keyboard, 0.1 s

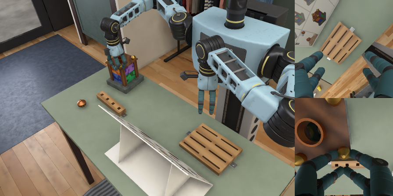R -218 730 1045, -1 100 -2, 65 -1 -76, 18, tips 18 -17 130, 19 17 131, -19 5 127, -19 -6 127. L 151 644 664, 0 100 0, 18 0 98, 79, tips 19 48 131, 19 -48 131, -19 -48 131, -19 48 131. Base. Camera 895, -6 67 74, 100 10 0

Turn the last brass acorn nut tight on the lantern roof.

R> w1 e3 x16 thumb 0 1 0 index 0 -1 -1 ring 0 1 -1
